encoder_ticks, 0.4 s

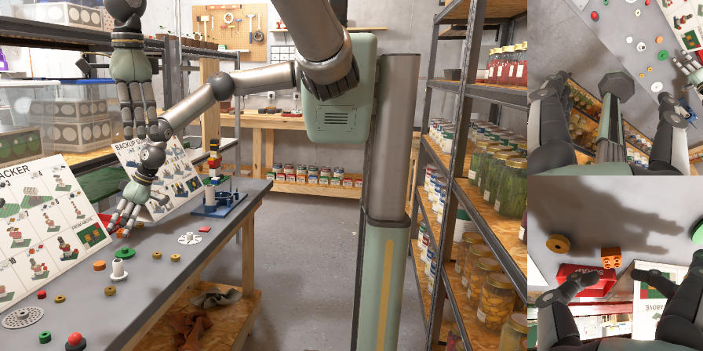R joints 84 0 -119 63 -43 -11 53, 676 50 43, 40 15 -90, -22 97 6, 42, tips 0 -31 129, 23 103 129, 0 29 131, -23 103 129. L joints 155 52 -144 108 -84 34 -107, 464 388 397, 0 -1 -100, 54 -84 0, 126, tips 0 76 145, 23 -74 147, 0 -74 147, -23 -74 147. Torso joints 814. Base. Camera 122 1145 502, 10 -96 -25, -99 -11 1
3004,2052,697,2761,1554,1922,2650,42,0,-31,129,23,103,129,0,29,131,-23,103,129,3812,2641,414,3273,1098,2434,825,126,0,76,145,23,-74,147,0,-74,147,-23,-74,147,814,0,0,2048

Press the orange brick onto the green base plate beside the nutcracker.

2984,2046,691,2726,1574,1933,2630,42,0,-31,129,23,103,129,0,29,131,-23,103,128,3812,2641,413,3273,1098,2434,825,126,0,76,145,23,-74,147,0,-74,147,-23,-74,147,814,0,0,2048
